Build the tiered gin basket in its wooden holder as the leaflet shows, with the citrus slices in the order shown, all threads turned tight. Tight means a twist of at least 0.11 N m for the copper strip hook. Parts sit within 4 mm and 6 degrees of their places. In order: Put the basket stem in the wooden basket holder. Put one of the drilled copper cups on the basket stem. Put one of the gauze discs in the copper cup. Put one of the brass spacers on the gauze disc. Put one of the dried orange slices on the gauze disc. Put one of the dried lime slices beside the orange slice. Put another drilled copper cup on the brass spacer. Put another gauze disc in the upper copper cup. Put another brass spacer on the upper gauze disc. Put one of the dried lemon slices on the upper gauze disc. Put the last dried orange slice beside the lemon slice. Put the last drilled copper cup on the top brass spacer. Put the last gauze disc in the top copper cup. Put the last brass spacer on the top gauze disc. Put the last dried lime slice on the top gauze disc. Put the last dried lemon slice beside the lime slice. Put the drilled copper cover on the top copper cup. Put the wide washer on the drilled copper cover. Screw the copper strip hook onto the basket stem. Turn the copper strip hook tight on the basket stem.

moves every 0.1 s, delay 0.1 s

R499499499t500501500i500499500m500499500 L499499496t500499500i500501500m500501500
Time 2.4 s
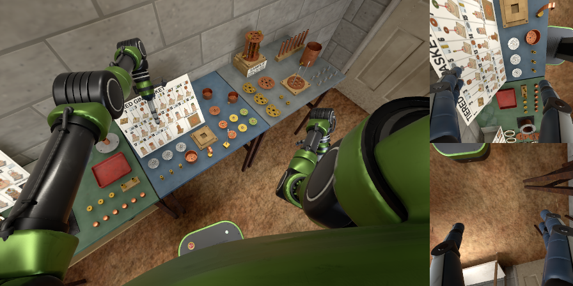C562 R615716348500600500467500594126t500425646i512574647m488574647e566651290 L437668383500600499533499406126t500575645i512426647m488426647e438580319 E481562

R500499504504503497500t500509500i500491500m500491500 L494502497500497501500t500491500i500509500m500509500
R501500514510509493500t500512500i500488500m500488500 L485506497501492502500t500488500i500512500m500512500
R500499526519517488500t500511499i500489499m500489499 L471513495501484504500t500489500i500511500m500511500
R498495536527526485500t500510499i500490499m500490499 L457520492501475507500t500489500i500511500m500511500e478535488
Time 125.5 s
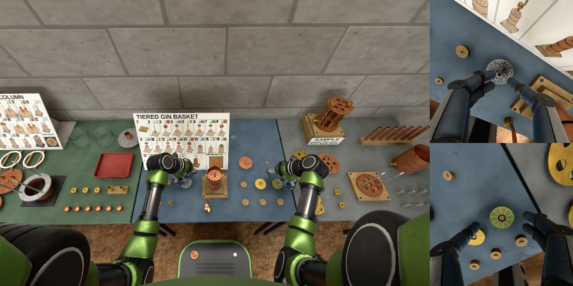C558 R578717333501600499587499451072t500454645i512544647m488544647e558658245 L469716335498600500590502544019t500518646i512482647m488482647e447657241 E500558

hold
Rt500504500i500496500m500496500 L499504499t500499500i500501500
Rt500505500m500495500 L499509500t500496499i500504499m500503499
Rt500505500i500496500m500495500 L499512500t500499500i500501500m500501500
Rt500502500i500499500m500498500 L499513500m500501500
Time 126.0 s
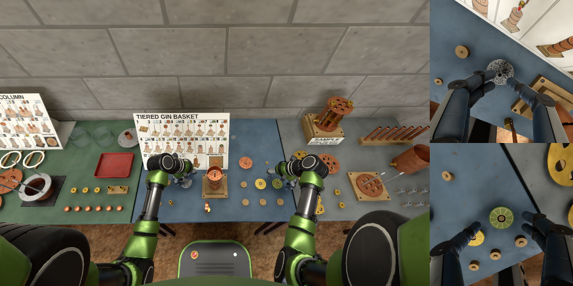C558 R578717333501600499587499451067t500457645i512542647m488541647e558658246 L469717335498600500590502544017t500517645i512484647m488483646e447657242 E500558

Rt500507499i500494499m500495499 L499512499
Rt500502500i500498500m500498500 L500510499
Rt500507499i500495499m500495499 L500506499
Rt500498500i500501500m500501500
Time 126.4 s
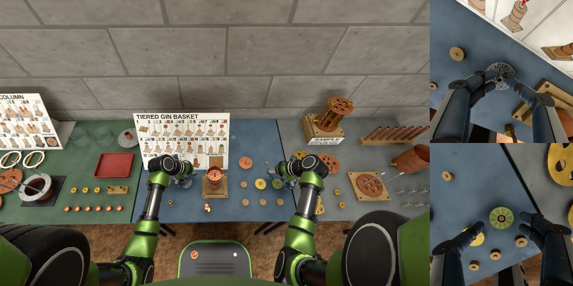C558 R578717333501600499587499451057t500463645i512538647m488537646e558658246 L469721335498600500590502544016t500517646i512484647m488484646e448657242 E500558

hold
Rt500496501
Lt500501500
hold
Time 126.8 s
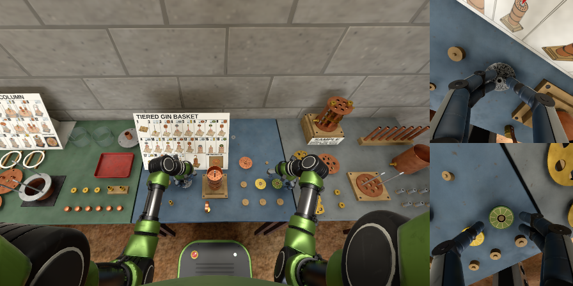C558 R578717333501600499587499451059t500461645i512538647m488537646e558658246 L469722336498600500590502544016t500516645i512484647m488484646e447657242 E500558

Lt500496500i500505500m500505500
hold
Lt500496500i500505500m500505500
Lt500496500i500505500m500505500
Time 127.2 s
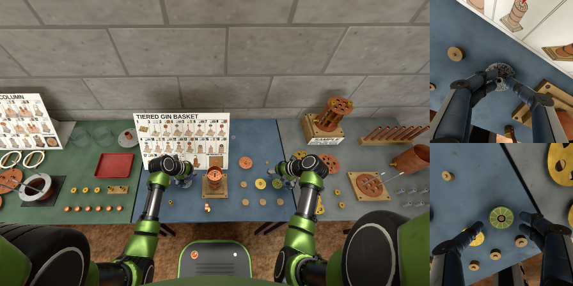C558 R578717333501600499587499451060t500460646i512538647m488538646e558658246 L469722336498600500590502544010t500514645i512487647m488487647e447657242 E500558

Lt500496500i500505500m500505500
Lt500496501i500501500m500500499
Lt500499499i500502499m500502499
Lt500496498i500505498m500504498
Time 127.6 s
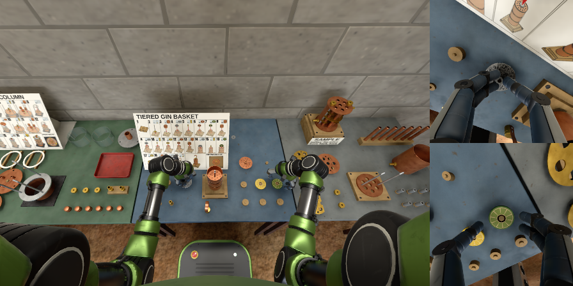C558 R578717333501600499587499451060t500460646i512538647m488538646e558658246 L469721336498600500590502544004t500511646i512490647m488489647e448657242 E500558

L499496499m500506498
L499485499t500496498
L501471497
L504457492m500504499
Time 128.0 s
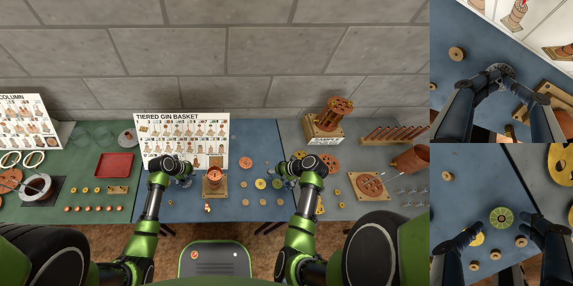C558 R578717333501600499587499451060t500460646i512538647m488538646e558658246 L469720335498600500590502544003t500511645i512491647m488490646e448657242 E500558

L507448487
L510443482500501500500
L516442481
L523443482
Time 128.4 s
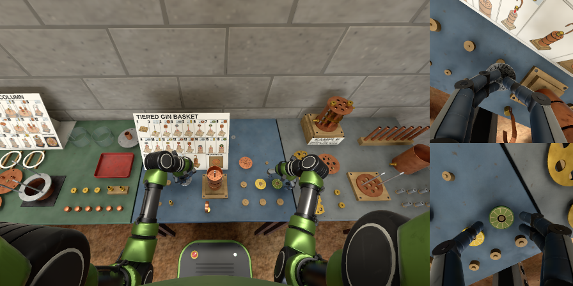C558 R578717333501600499587499451060t500460646i512538647m488538646e558658246 L470705332498600500590502543003t500511645i512491647m488490647e447657239 E500558

L531447484
L539452487
L544457490
L546461492499500499500
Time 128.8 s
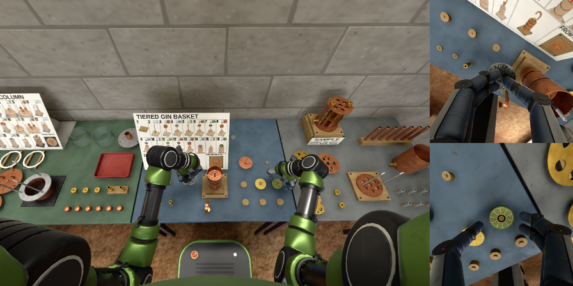C558 R578717333501600499587499451060t500460646i512538647m488538646e558658246 L479688327498600500590502543003t500511645i512491647m488490647e446657239 E500558

L542467493
L534474494
L523483496
L512490497
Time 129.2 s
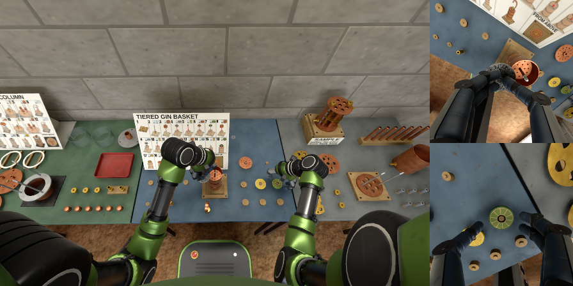C558 R578717333501600499587499451060t500460646i512538647m488538646e558658246 L493676325498600500590502543003t500511645i512491647m488490647e448658246 E500558

hold
hold
hold
hold
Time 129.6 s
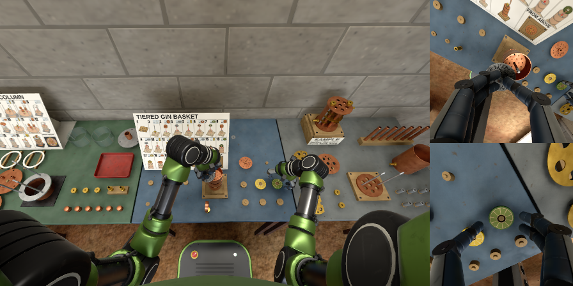C558 R578717333501600499587499451060t500460646i512538647m488538646e558658246 L497674325498600499590502543003t500511645i512491647m488490647e449657248 E500558

hold
hold
L499500499
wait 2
L505500504
L510501509
L516501513
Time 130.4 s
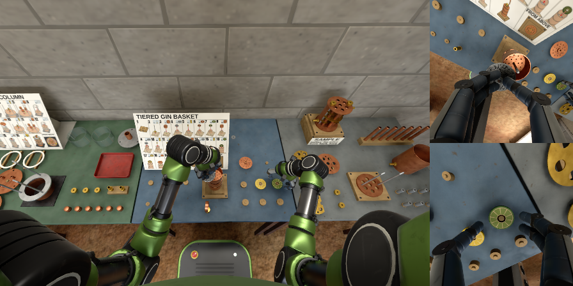C558 R578717333501600499587499451060t500460646i512538647m488538646e558658246 L497674326499600499590502543003t500511645i512491647m488490647e449657248 E500558

L518502514
L516501512
L511501508
L505502504500500500500
